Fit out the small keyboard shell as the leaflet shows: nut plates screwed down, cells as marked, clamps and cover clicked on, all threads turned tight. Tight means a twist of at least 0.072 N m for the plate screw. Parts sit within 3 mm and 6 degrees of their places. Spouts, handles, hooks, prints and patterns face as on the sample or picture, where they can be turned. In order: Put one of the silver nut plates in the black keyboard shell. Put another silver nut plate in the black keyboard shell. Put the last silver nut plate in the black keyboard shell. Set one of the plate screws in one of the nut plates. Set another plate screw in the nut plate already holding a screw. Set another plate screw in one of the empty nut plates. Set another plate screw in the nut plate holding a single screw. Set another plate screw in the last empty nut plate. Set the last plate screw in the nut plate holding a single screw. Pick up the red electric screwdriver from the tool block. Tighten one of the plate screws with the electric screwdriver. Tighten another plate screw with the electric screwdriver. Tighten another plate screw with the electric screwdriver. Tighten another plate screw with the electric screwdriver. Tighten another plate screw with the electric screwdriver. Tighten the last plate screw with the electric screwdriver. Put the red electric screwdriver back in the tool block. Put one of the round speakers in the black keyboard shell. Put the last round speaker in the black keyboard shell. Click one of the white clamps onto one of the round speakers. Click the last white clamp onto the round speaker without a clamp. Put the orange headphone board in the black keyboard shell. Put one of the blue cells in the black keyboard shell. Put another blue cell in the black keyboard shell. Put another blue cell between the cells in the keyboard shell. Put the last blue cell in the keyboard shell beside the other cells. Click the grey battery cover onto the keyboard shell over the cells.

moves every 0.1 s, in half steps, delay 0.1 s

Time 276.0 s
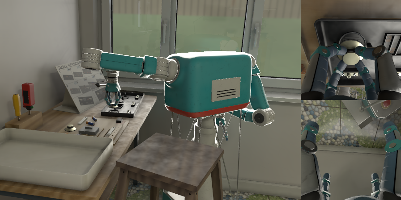C516 R612682675500600496438503578126t500427623i572500623m500572623r428500623e657628620 L447622646500600501438499579024t500519622i519500622m500482622r481500622e432548579

L500532502t500480488i473500483m500527482r528500483
L500534502
L500526502
L502518500
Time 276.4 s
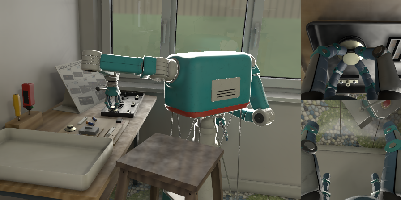C516 R612682675500600496438503578126t500427623i572500623m500572623r428500623e657628620 L447629647500600501438500579024t500519622i519500621m500482622r481500622e431551581

L502512500
hold
hold
L500498498
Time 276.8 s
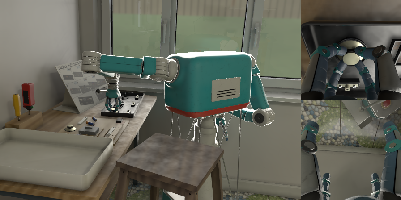C516 R612682675500600496438503578126t500427623i572500623m500572623r428500623e657628620 L447631647500600500438500579024t500519622i519500621m500482622r481500622e431552581

hold
hold
L500498500498500500500
Lt500490495i485500493m500515493r515500493
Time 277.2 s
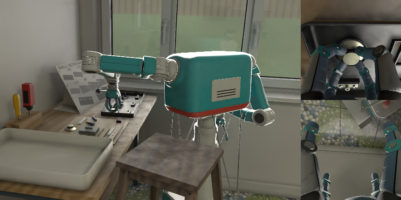C516 R612682675500600496438503578126t500427623i572500623m500572623r428500623e657628620 L447631647500600500438500579024t500519622i519500621m500482622r481500622e431552581

Lt500501500i499500500m500501500r501500500
Lt500501500i501500500m500499500r499500500
Lt500502500i503500500m500498500r498500500
Lt500503500i503500500m500497500r497500500
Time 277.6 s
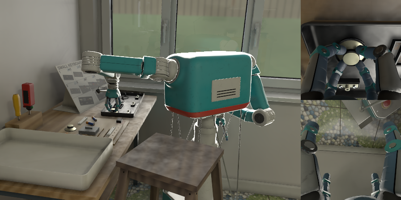C516 R612682675500600496438503578126t500427623i572500623m500572623r428500623e657628620 L447631647500600500438500579028t500521623i520500622m500480623r479500623e431552582

Lt500507500i507500500m500493500r493500500
Lm500493500r493500500
Li505500501m500494500
Lt500502500i503500501
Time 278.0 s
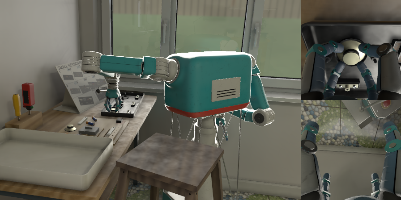C516 R612682675500600496438503578126t500427623i572500623m500572623r428500623e657628620 L447631647500600500438500579040t500527623i526500622m500474623r473500623e431552582

Li502500501
hold
hold
hold
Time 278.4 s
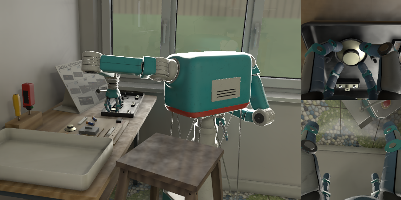C516 R612682675500600496438503578126t500427623i572500623m500572623r428500623e657628620 L447631647500600500438500579044t500529623i529500623m500471623r471500623e431552582

hold
L500476498t500501500i501500500m500499500r499500500
L497454496
L489436484
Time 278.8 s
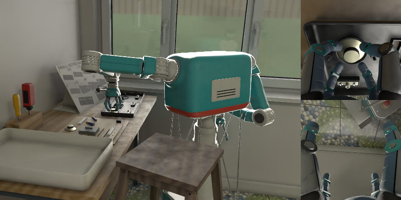C516 R612682675500600496438503578126t500427623i572500623m500572623r428500623e657628620 L447626647500600500438500579045t500529623i529500623m500471623r471500623e432550580

L478432465
L461454438500502500500
L449486413500504498500
L441502405
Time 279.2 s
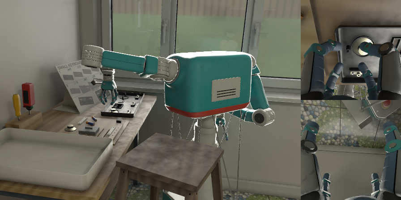C516 R612682675500600496438503578126t500427623i572500623m500572623r428500623e657628620 L439617634500600500439500580046t500530623i529500623m500471623r471500623e436542566

L441502405500502500500
L441502405
L441502403500502500500
L439502403e540476448
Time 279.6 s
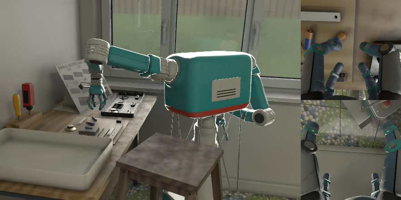C516 R612682675500600496438503578126t500427623i572500623m500572623r428500623e657628620 L426618613501600500441500580046t500530623i529500623m500471623r471500623e444535551

L439502405500502502500
L441502407500504502500
L441502403
L441502407
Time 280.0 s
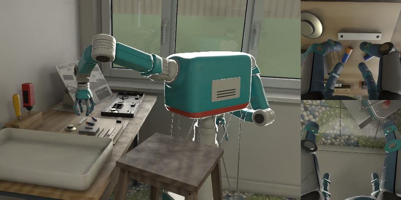C516 R612682675500600496438503578126t500427623i572500623m500572623r428500623e657629620 L415619595500600500442500581046t500530623i529500623m500470623r471500623e450532544

L447502414498502500500
L460502434
L472500454500502500500
L486498476
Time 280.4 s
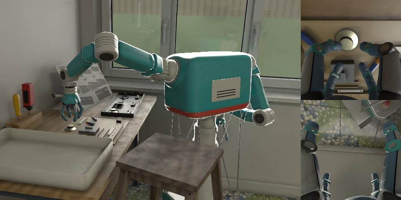C516 R612682675500600496438503578126t500427623i572500623m500572623r428500623e657629620 L404620579500600500443500582046t500530623i529500623m500470623r471500623e453530541

hold
hold
L500498502
hold
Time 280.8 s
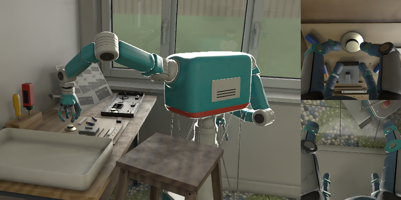C516 R612682675500600496438503578126t500427623i572500623m500572623r428500623e657629620 L403619577500600500443500582046t500530623i529500623m500470623r471500623e454530541

hold
hold
hold
L502500502
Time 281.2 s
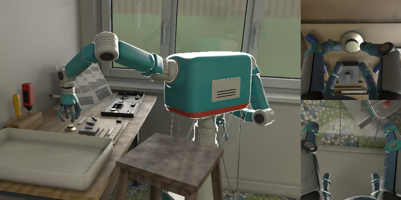C516 R612682675500600496438503578126t500427623i572500623m500572623r428500623e657629620 L403619577500600500443500582046t500530623i529500623m500470623r471500623e454530541

hold
L500498500
hold
L500506500
